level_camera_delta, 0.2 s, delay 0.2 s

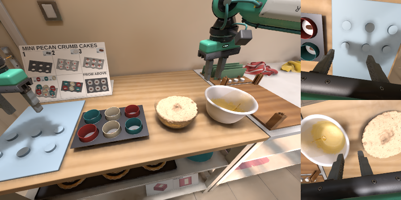R 224 191 387, 13 99 3, -97 13 -20, 30. L -393 247 271, 0 100 0, -99 0 -10, 71. Base. Head -1 38. Camera 1256, 0 62 79, 100 0 0

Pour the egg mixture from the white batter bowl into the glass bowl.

R499501501500500500500 L499501500 B500500500
